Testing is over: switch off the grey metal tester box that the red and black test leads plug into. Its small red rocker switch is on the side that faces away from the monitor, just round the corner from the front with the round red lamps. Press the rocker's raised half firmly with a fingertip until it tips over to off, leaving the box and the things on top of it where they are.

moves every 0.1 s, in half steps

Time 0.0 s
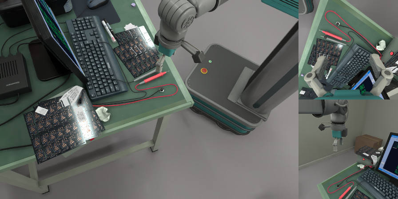C562 R523645357500600500445500416070e541596374

R500500500500500500460
R497500494503496500460
R491500486508490500460
R484498476517484500460
R478496468524478501460
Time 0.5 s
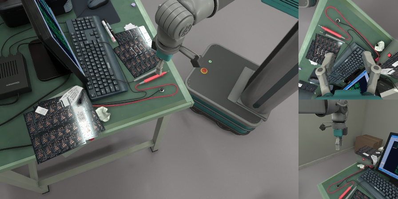C562 R520644354500600509453508412044e539596369

R475494462527474501460
R472492462527474501460
R471490461525474499500
R468488461525474499500
R465486458527472501500
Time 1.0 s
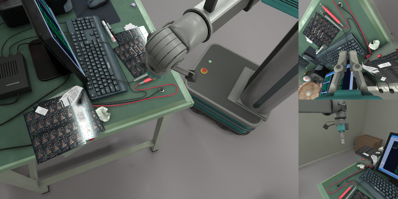C562 R513642344495595530473528408003e533596348

R464484457526472502500
R461482454526474502500
R461480454527474501500
R458478451527474501500
R456478450525474499500
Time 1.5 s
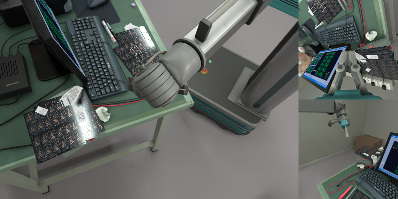C562 R501637330483584552498552415000e526596327

R456476447525474499500
R455474446527474501500
R453472445526474502500
R452472440527472501500
R450470436527472501500
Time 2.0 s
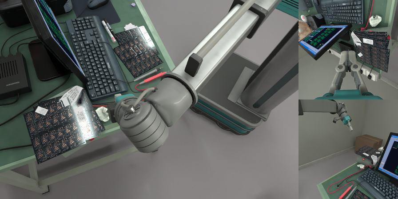C562 R490631317470571564516569430000e520596306

R450470433527474501500
R452470435524474501500
R455472437523476502500
R462476444520480502500
R471482455516484501500
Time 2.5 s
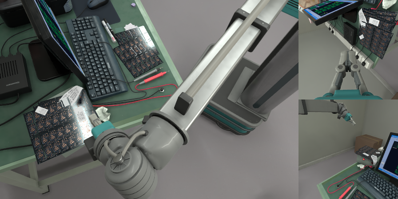C562 R477623298453555569529583453000e514596287

R481488474508490500500
hold
hold
R501498501500500500500
R500500500
R500508500e500508500
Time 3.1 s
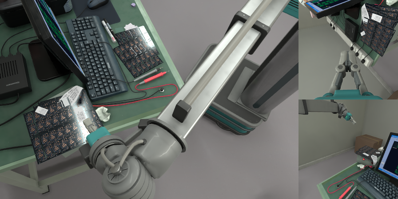C562 R476622296451553569531585457000e513596283

R500518500e500518500
R500526500e500528500
R500532500e500534500
R500540500e499538501
R500548500e499544501
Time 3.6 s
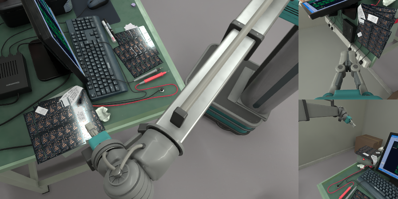C562 R476629296451553569531585456000e513603283

R500556500e499544504
R499556501e499544504
R499554501e499544501
R500550500e500544500
R500550500e500544500
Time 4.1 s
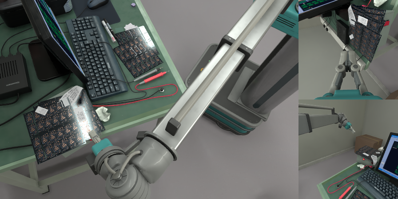C562 R475641296452555568532584455000e513616283

R500550500e500544500
R500550500e500544500
R500550500e501544501
R500550500e501544501
R500550500e501544501
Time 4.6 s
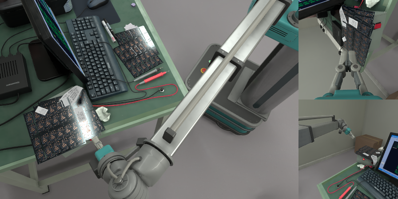C562 R475655296452555569531584455000e513628283

R501552501e501544501
R501552501e501544501
R500550500e500544500
R499550499e500544500
R500550500e500544500
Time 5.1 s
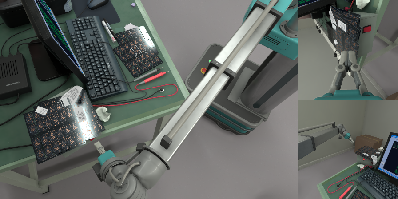C562 R476666296452555568532584455000e513641283

R500552500e500544500
R500550500e500544500
R500550500e500544500
R500550500e500544500
R500550500e500544500
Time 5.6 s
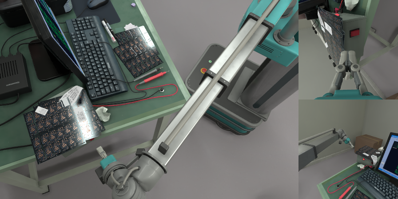C562 R476680296452555568531584455000e513653283

R500550500e500544500
R500550500e501544501
R500548500e500544500
R500544500e501544499
R500536500e503542497
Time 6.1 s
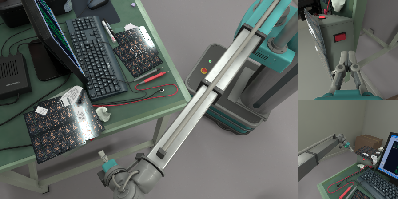C562 R476692296452554569531584456000e513666283

R500526500e501530499
R501516501e500518500
hold
R500500500
hold
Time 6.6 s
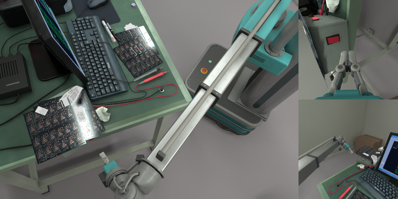C562 R476696296451553569531585457000e513670283

hold
R488504516499500499500
R477508533497500497500
R469512545493500496500
R470512543491500495500
R474510536493500496500
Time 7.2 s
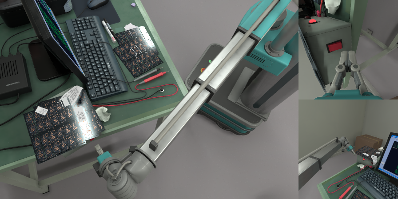C562 R471698303453557567533582454000e508670292

R481510529493500496500
R489508517496500496500
R492504512497500497500
R493504507497500497500
R495504509496500499500
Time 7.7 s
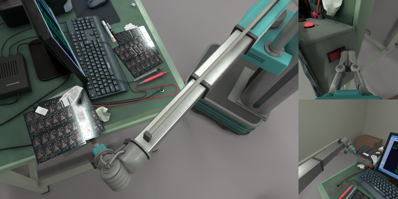C562 R466700309455561565535579450000e504671297

R493504510496500499500
R492504512497500497500
R490504513
R489506514
R489506514499502499500
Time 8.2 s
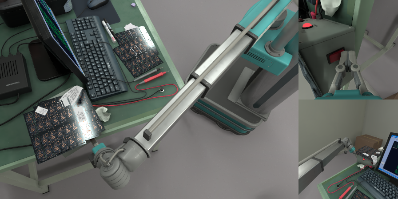C562 R466701309455563563536578449000e504670298

hold
R492500512499500499500
hold
R495498509
hold
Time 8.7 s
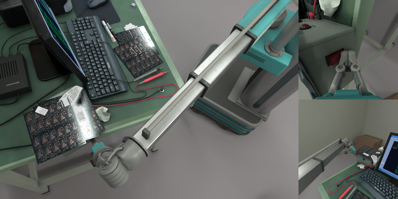C562 R466702310455564563537577448000e503670299

R496498507
R506498494
R517498480
R532498458
R540500444500500500540
R542500438500500500540
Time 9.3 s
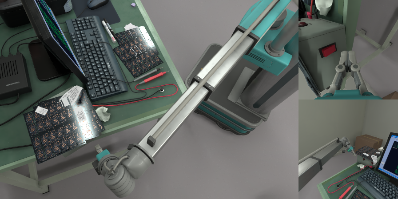C562 R470701304455564563537577448000e508670292

R541500440500500500540
R536500448500500500540
R531500455500500500540
R522500471500500500540
R514500483500500500540
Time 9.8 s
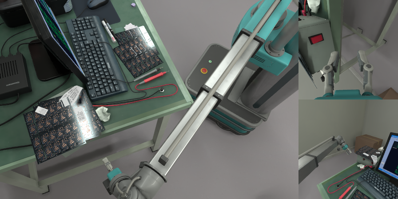C562 R480701289455564563537577448036e516670280

R507500493500500500534
hold
R500500500
hold
hold
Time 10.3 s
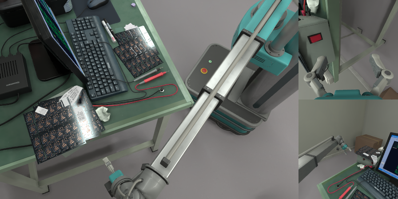C562 R481701288455564563537577448070e517670279

hold
hold
hold
hold
hold
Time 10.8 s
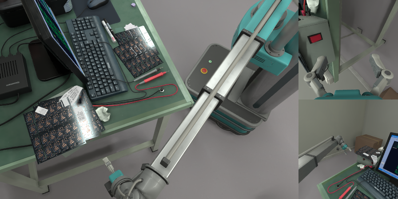C562 R481701288455564563537577448070e517670279

hold
hold
hold
hold
hold
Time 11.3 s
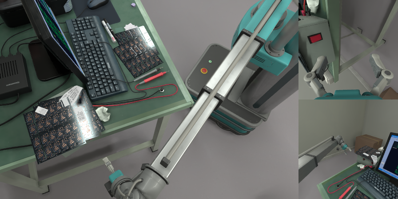C562 R481701288455564563537577448070e517670279

done
